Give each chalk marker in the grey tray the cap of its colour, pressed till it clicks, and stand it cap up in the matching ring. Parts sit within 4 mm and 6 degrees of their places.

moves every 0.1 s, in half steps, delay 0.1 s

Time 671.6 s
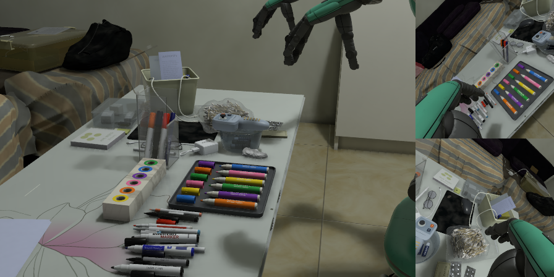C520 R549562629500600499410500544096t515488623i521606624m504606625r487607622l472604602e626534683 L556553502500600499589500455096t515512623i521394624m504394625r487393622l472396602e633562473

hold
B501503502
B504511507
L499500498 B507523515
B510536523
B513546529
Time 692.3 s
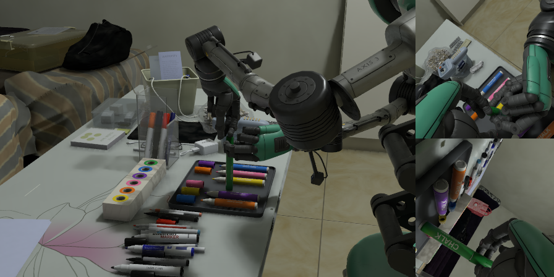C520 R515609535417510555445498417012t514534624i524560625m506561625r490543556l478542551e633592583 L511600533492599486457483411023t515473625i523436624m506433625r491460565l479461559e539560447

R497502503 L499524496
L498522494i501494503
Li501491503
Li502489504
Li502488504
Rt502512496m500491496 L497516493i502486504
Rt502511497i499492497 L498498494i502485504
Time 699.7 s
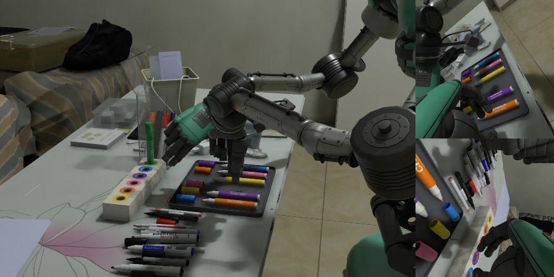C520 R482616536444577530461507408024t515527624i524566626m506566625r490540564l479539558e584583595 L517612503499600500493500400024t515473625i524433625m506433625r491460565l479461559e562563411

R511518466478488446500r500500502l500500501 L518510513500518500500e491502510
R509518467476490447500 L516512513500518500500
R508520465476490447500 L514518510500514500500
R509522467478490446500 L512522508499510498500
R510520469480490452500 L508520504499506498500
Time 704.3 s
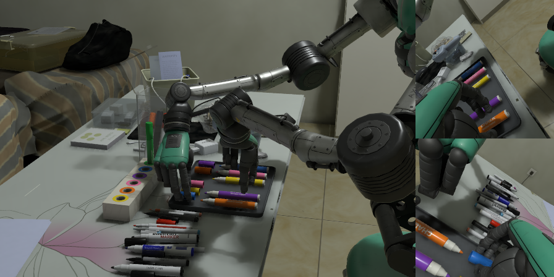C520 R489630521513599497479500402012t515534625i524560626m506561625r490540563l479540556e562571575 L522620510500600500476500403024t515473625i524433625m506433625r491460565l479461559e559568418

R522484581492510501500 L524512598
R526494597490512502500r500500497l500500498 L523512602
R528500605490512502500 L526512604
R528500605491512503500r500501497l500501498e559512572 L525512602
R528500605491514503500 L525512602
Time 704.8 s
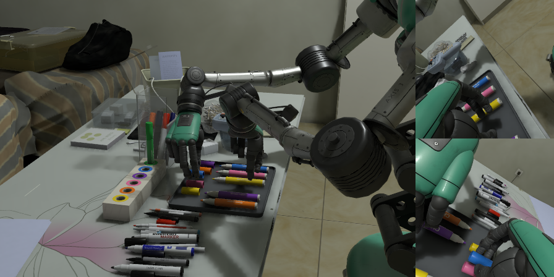C520 R494626541511599489471493405012t514534625i523560626m506561625r490540559l479540554e573577592 L528623534500600500476500403024t515473625i524433625m506433625r491460565l479461559e554575436

R528500603490514502500 L523510600
R525502591490510502500r500501499l500501499 L521510590
R522502577493508503500 L518508577e494500564
R516500554494506502500 L515506552
R508500533r499501499l500501499 L507502531
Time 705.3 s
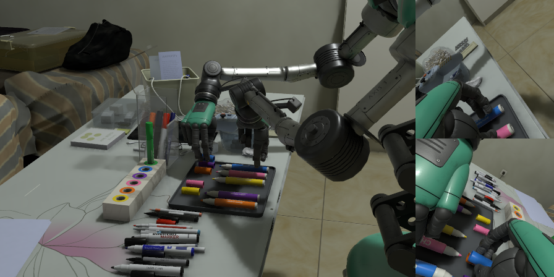C520 R500626563506598480462484409012t514534625i523560626m506561625r490541557l478541552e587578605 L533625557500600500476500403024t515473625i524433625m506433625r491460565l479461559e552577456

R503500514499502498500 L505502513
hold
hold
hold
L500514500t500498500i500502500m500503500
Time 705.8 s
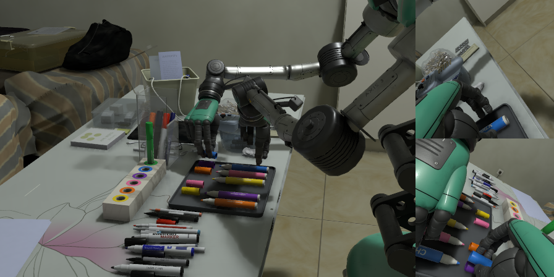C520 R502626569506597479459483410012t514534625i523560626m506561625r490542556l478542551e588578607 L535626563499600500476500403024t515473625i524433625m506433625r491460565l479461559e552577460

L500528500t500496499i499501500m500502499
L500530500t501491498i499504499m500504498r500500499l500500499
L500524500t500499500i499500500m500501500r500500501l500500501
L500520500t500495499i500503500m500503500r500500499l500500499
L500516500t499504501i501500501m500499501r500500501l500500501
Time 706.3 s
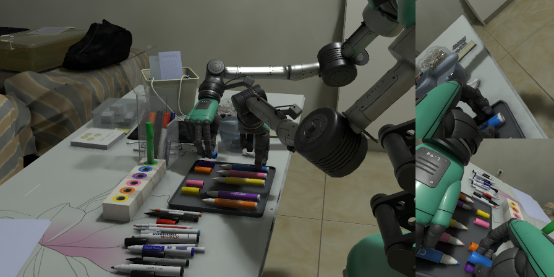C520 R502626569506598479459483410012t514534625i523560626m506561625r490542556l478542551e588578607 L535632563499600500476500403015t516467623i523436625m506437624r491460565l479461559e553578461

L500508500
Lt500504501
Li500499500m500498501
Lt500501500
Lt500497500i500503500m500501501
Lt500495500i500505500m500504501
hold
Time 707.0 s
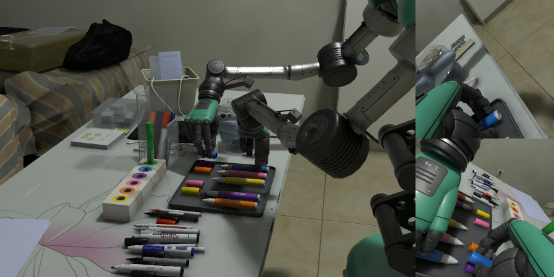C520 R502626569506598479459483410012t514534625i523560626m506561625r490542556l478542551e588578607 L535633563499600501476500403019t515470624i524436625m506437625r491460566l478461560e554579461

Lt500497500i500506500m500505500
Lt500495499i499502499m500502499
Lt501488496i499505498m500504497r499500498l501500498
Lt502482494i498507497m499507496r500500497
Lt502481493l501500497
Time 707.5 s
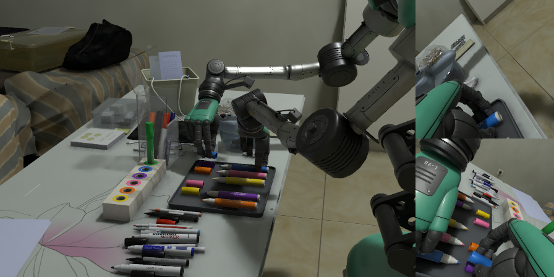C520 R502626569506598479459483410012t514534625i523560626m506561625r490542556l478542551e588578607 L535633563499600500476500403013t515468625i524440626m506440626r490460566l479461560e553579461

L500498500i498509497m499509496r500500497l501500497
L500484500t502483494r500500497
L500468500l500500498
L499460496508500499500r500500497l500500498
L499466492516500496500
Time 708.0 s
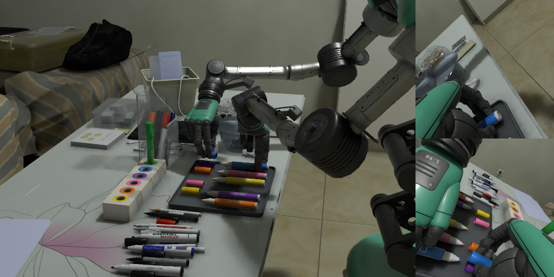C520 R502626569506598479459483410012t514534625i523560626m506561625r490542556l478542551e588578607 L535631563499600500476500403011t515466624i523440625m506440625r490460561l479461555e553578460

L498482490519500495500r500499497l500499498
L499494492519500495500
L498500494516500496500
L499502496510500498500m500508497r499499498l500499498
L499500498
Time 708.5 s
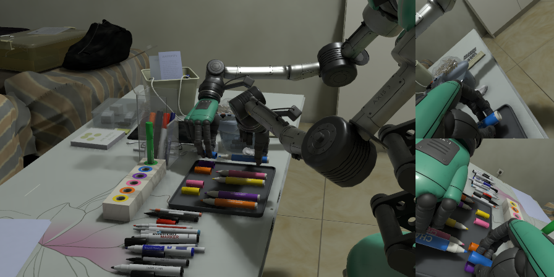C520 R502626569506598479459483410012t514534625i523560626m506561625r490542556l478542551e588578607 L535626561503599515477515404011t515466624i523440625m506440625r491459558l479460553e555580454

L502500499502500499500
Lr500498499l500499499
hold
R502500499
R509500497
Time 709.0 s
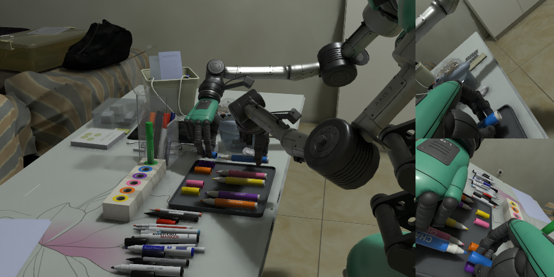C520 R502626569506598479459483410012t514534625i523560626m506561625r490542556l478542551e588578607 L535626561503598517477518404011t515466624i523440625m506440625r490457556l478458551e556580453

R517502494500502500500
R521502494
R523500493
R521498494
R518500496
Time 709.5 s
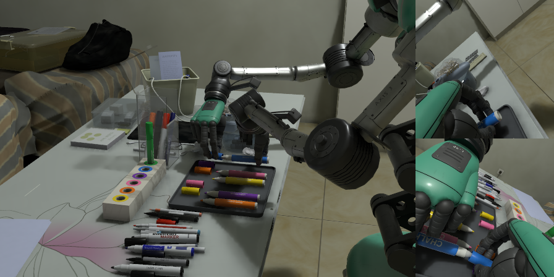C520 R506626568506598479458483411012t514534625i523560626m506561625r490542556l478542551e592579608 L535626561503598517477518404011t515466624i523440625m506440625r490457556l478458551e556580453

hold
hold
Rt502517494i499489496r500501500
hold
hold
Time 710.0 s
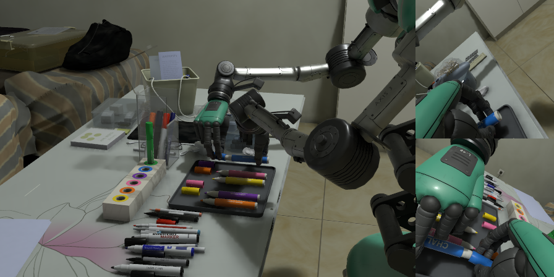C520 R508627568506598479458483411012t514534625i524560626m506561625r490542556l478542551e595579609 L535626561503598517477518404011t515466624i523440625m506440625r490457556l478458551e556580453

Lt501484495i499509497m499509496
R502498499
R501498497498498501500
R502498495500496500500
R502500495500492500500
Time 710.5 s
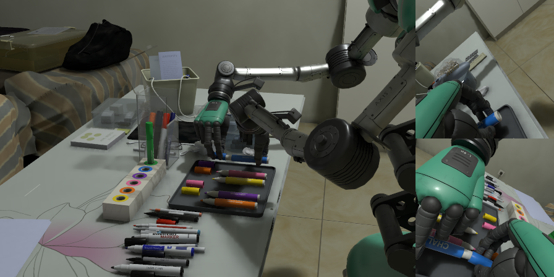C520 R508626567506597478459482411012t514533625i524559626m506561625r490543556l478542551e595579609 L535626561503598517477518404011t514467624i524440625m506440625r490457556l478458551e556580453

R502500495500486500500
R503500497500482500500
R503498497500480500500
R504498499500486500500
hold
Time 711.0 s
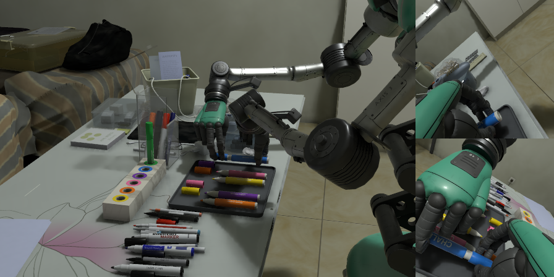C520 R509626566509597479472482406012t514533625i524559626m506561625r490543556l478542551e591578608 L535626561503598517477518404011t514467624i524440625m506440625r490457556l478458551e556580453

hold
hold
R499492498503496507500 L496498500501500508500
R499482498504492518500 L490498502504500518500
R498472501506492528500t504518494 L486498503506500528500
R494468502506498534500 L484498504506500534500
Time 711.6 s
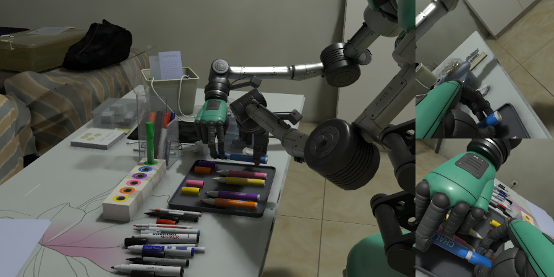C520 R508625566504598481476482405012t514533625i524559626m506561625r490543556l478542551e591578608 L533626562498598518476517405011t514467624i524440625m506440625r490457556l478458551e556581452

R493466503508500538500 L482496504508500538500
R492466501508500538500 L482498504508500540500
R493468503508500538500 L482500504508502540500
R496470501508500538500 L484500504508502540500
R500472500508500540500 L484500502508500540500
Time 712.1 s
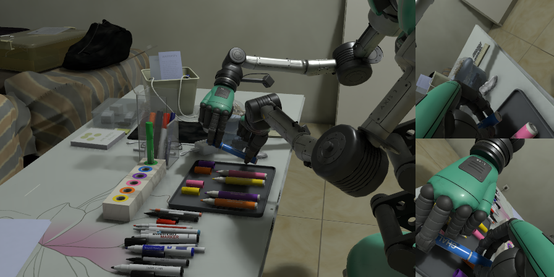C520 R505616567473595488483483403012t515533625i524559626m506560625r490543556l478542551e601578612 L528626563467591525470515406011t514467624i524440625m506440625r490457556l478458551e559582449

R502472499508500540500 L484502502508500538500
R504478499508500538500 L486506503508500538500
R507482497508500538500 L488510502508500540500
R512490498508500538500 L490514502508500540500
R516494496508500538500 L490516502508500540500
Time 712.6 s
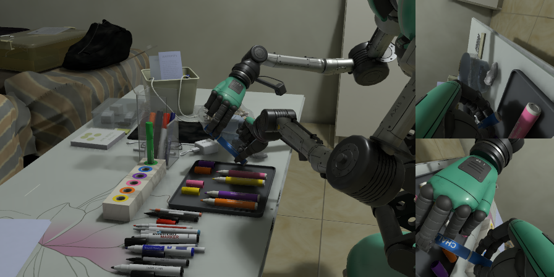C520 R505610567442581495488485402012t515533625i524560626m506560625r490543556l478542551e613579614 L523626564439572532465511407011t514467624i524440625m506440625r490457556l478458551e565586446

R518500496508500538500 L493518503508500538500
R518502496506500534500 L496520501508500533500
R516504496505500524500 L498516501505500524500
R510502498504500516500 L497510499504500516500
L497504499501500508500
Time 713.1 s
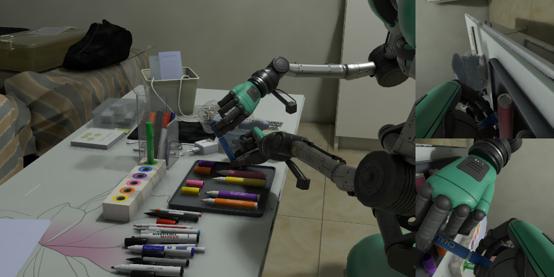C520 R508609567421561499492488401011t515533625i524559626m506560625r490543556l478542551e626579613 L521629565421549536462507408011t514467624i524440625m506440625r490457556l478458551e577591448

hold
R500500500500500500500
hold
hold
Re496488517
R501500497e492476529
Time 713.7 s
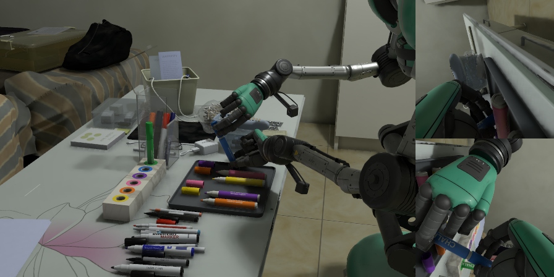C520 R508609567419558500492489401011t515533625i524560626m506560625r490543556l478542551e628579612 L520630565419546536462506408011t514467624i524440625m506440625r490457556l478458551e579592448

Re489470534 Lt502485495i499508497m500507497
R502502499500500504500 Lt501493498i500504499m500503499
R504506500502500510500 Lt500501500i500499500m500499500
R506506498502500510500 L512494493
R504502499 L527484481499500498500t500502500i500498500m500498500
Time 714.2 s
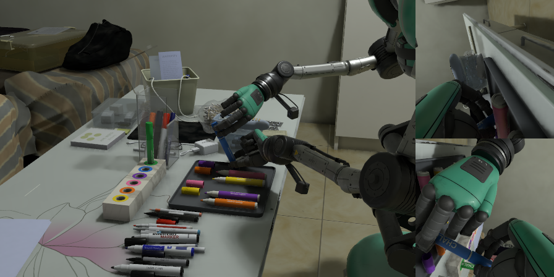C520 R509609567417556500492489401011t515533625i524559626m506560625r490543556l478542551e627575617 L520630565419546536462506408012t514467624i524440625m506440625r490457556l478458551e579592448

Rt502518494i497489496m500493497 L522480456495500491500t500502500i500498500m500498500
L500482425487500481500t500504500i500496500m500496500
R502500499503504501500 L478484408482500475500i500496500m500496500r500502504l500502504
R507500495507508506500 L468482403481500471500t501502500r500501504l500501503
R514498493509514512500 L464470420480498469500r500502507l501502506
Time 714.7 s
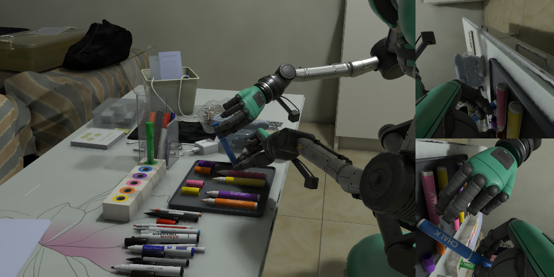C520 R509610567415553502492490401012t515533625i523560626m506560625r490543556l478542551e629575617 L522627551425557532463503407021t514472624i524435626m506435625r490458556l478458551e573586434

R519496489512520515500 L459456443479498467500l500500503
R523496487513524519500 L457440469477500466500r500500504l500500503
R524496489514528520500 L452430486477500466500m501500500r500500502l500500502
R524498491512528521500 L451426495479500465500r500500502
R524500491512528521500 L452426497479498467500
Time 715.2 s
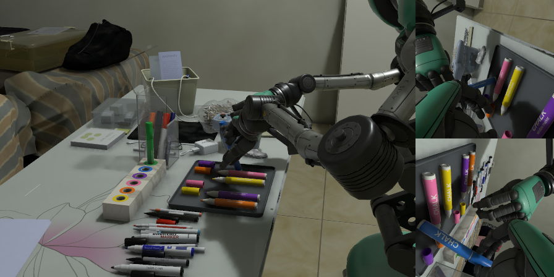C520 R514609565411540522475497403011t514533625i523560626m506560625r490543556l478542551e641582602 L513616537444581518463495407023t515472624i524434626m506434625r490459564l478460557e554570427

R524500489510528522500 L454426498479498467500r500500502l501500501
R524502489510530522500 L458428503479500467500
R522502490508526521500 L474438521479500467500l500501501
R518504491506522517500 L493450545477500468500l500501501
R512502493504516511500 L520468570479500472500
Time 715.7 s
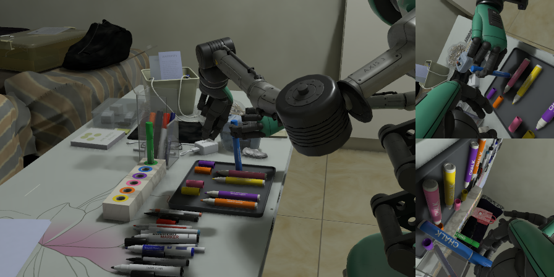C520 R520608563414521547452499412011t514533625i523560626m506560625r490543556l478542551e655585573 L503600537469595501461488409023t515472624i524434626m507434625r490459566l479460559e539558440

R509502495503512507500 L541484587483500478500
L549496586487500483500
R502500499501502502500 L546498579490500485500
L535500560494500489500
L523500538495500493500
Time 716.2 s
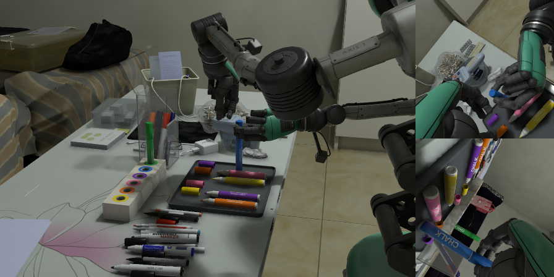C520 R522608562417514555445498417011t514533625i523560626m506560625r490543556l478542551e657583564 L512596556489598487458483411023t515472624i524434626m507434625r490459566l479461560e535553465

L511500517
R500500500 L505500507
hold
hold
L507506497
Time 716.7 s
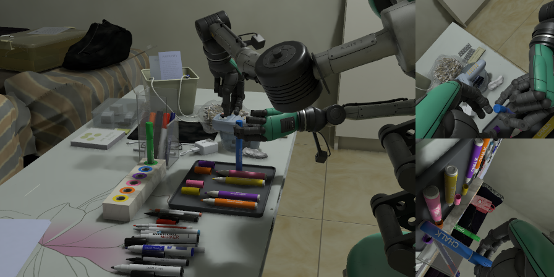C520 R522608562417514555445498417011t514533625i523560626m506560625r490543556l478542551e657583564 L516596561492598484457482411023t515472624i524434626m507434625r490459566l479461560e535553471

R500502500 L514512493
L512514493
L503512497
R500502500 L500514500
R499502503 L500516500
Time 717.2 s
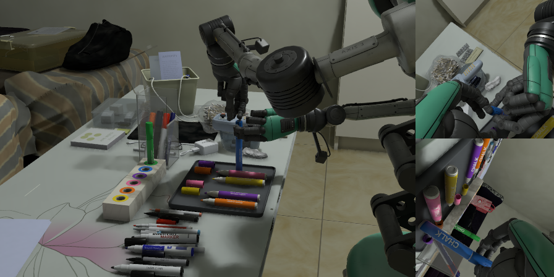C520 R522608562417514555445498417011t514533625i523560626m506560625r490543556l478542551e657584564 L517598560492598485457483411023t515472624i524434626m507434625r490459566l479461560e536554470

R499502503 L500518500
R497504503 L499524498i500498500
L499526496i500496501
L496528495i501494502
R498502505 Li501491503
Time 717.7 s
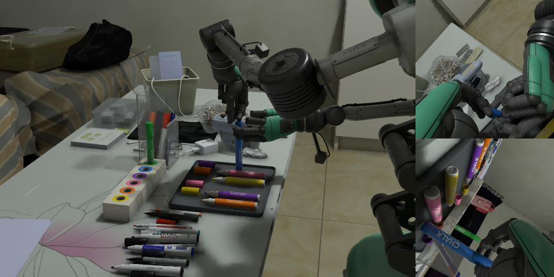C520 R522609562417514554445498417011t514534624i523560626m506561625r490543556l478542551e657584564 L518600561492599486457484411021t515472624i523440623m507434625r490459566l479461560e537556470

L495524493i501489504
Li501487504
Li502486505
Rt503515495i499489496 L495520493i502484505
Rt503514496 L495502493i502483505
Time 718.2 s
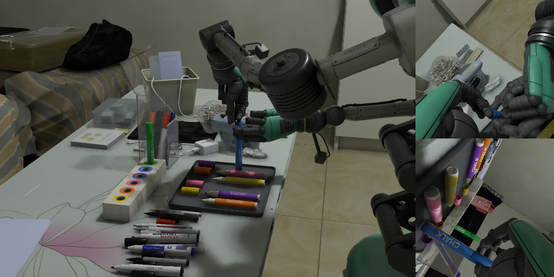C520 R522609562417514554445497417011t514534624i523561626m506561625r490543556l478542551e656584564 L518600562492599486457484411020t515472624i523441623m507434625r490459566l479461560e537556470

Rt503513496i499490496m500493497 L496484489i502482504
Rt502513496m500495498 L488468474i502484503
Ri499492498 L479456456
Rt502513496m500497499 L466460432i500506499e487482443
R500502500500500500500 L461474418500498500500i499511498e490488433
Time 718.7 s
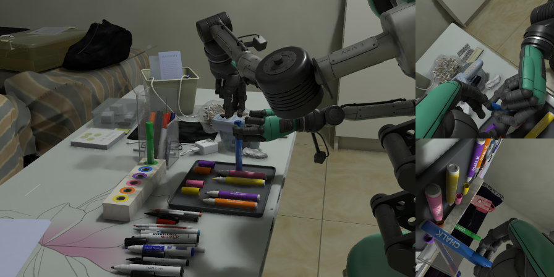C520 R521609563417514555445497417012t515532625i524560625m507560625r490543556l478542551e656584565 L515595557492599485457483411029t515472624i525422628m507434625r490459566l479461560e535554466

L472490442i499511498
L490498478
hold
Ri498492497
Rt502512497 L500500500
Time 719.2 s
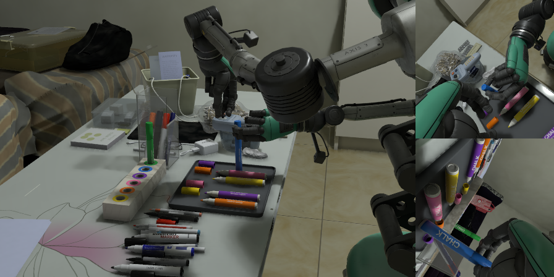C520 R521608563417514555445497417012t515533625i524560626m507560625r490543556l478542551e656584565 L510591545492599485458483411024t515472624i524434626m507434625r490459566l479461560e534552457

hold
R501502502
hold
R501502502500502500500
hold
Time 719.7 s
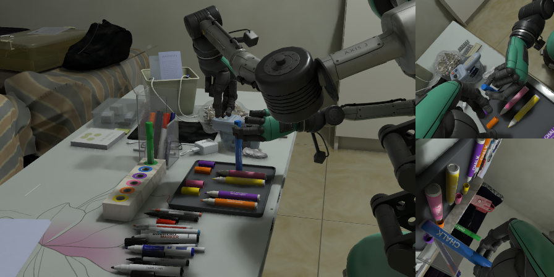C520 R521608563417514555445497417012t515532625i523560625m507560625r490543556l478542551e656584565 L510591545492599485458483411023t515472624i524434626m507434625r490459566l479461560e534552457

hold
L501500497
R500486500e500500528 L493502469502494499500
R499466498e499500554 L482506428504484500500
R482444492e476510579 L478516401506474500500
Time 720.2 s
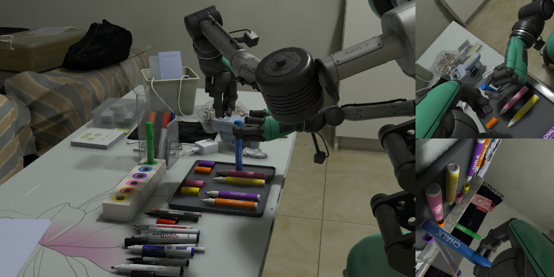C520 R521608563417514555444497417012t515532625i523560625m507560625r490543556l478542551e656584564 L510591543492599485459483410023t515472624i524434626m507434625r490459566l479461560e534553455

R457426482 L483522397508466499500
R429432471 L488530400507464497500
R412460458 L489530402508464499500
R408492447497498499500 L491530401508464499500
R405492446e384530498 L491528401508462499500
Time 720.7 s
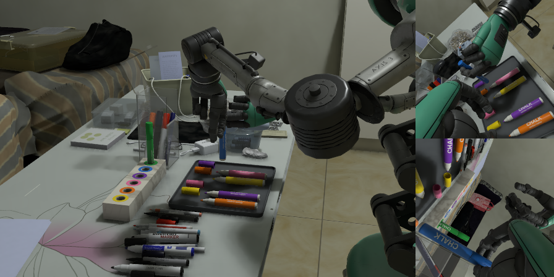C520 R509598556418514555444497417012t515533625i523560625m507560625r490543556l478542551e641591578 L505597518496599490486490401023t515472624i524434626m507434625r490459566l479461560e543557429

R405492446e376518512 L491530403508462499500
R405492446e370506519 L491530403508464499500
R402494455e370494523 L492526409508466499500
R401498469e378484516 L493524419507470497500
R405504493t501512496i499493497e396478518 L495518442506478498500
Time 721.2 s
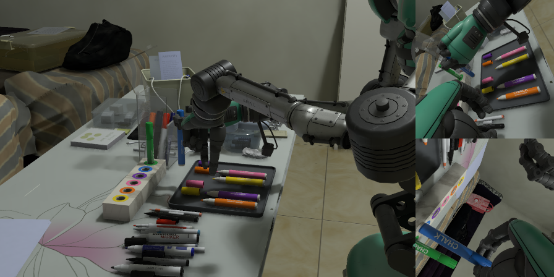C520 R484596543417514555445497417012t515533625i523560625m507560625r490543556l478542551e610595579 L503604494499600498519498402023t515472624i524434626m507434625r490459566l479461560e560555407

R418508514e422478514 L496512461504486499500
R441512524 L499506481500492500500
R463508520
R483504511
hold
